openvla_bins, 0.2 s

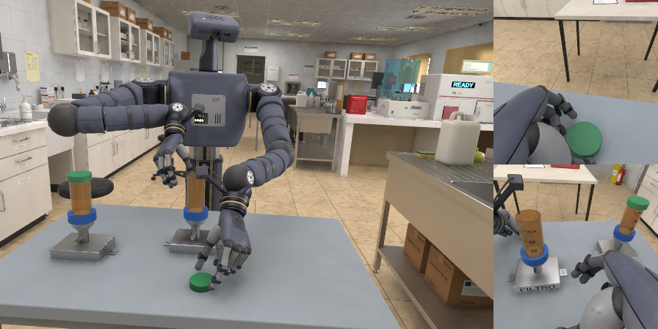R -180 39 950, 39 92 -2, -49 19 -85, 69, tips 15 5 124, 24 89 126, 6 89 125, -10 40 66, -21 39 59. L -81 220 688, -51 86 -5, -47 -23 85, 39, tips 15 -10 125, 15 -84 125, 6 -43 74, -10 -40 66, -22 -39 60. Base. Camera 408, 5 -97 -24

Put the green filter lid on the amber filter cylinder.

128 128 128 128 128 128 185 128 128 128 128 128 128 128 128 128 128 128 128 128 128 128 124 134 128 128 128 128 104 128 128 128 128 128 128 128 128 128 128 128 128 128 128 128 128 128 128
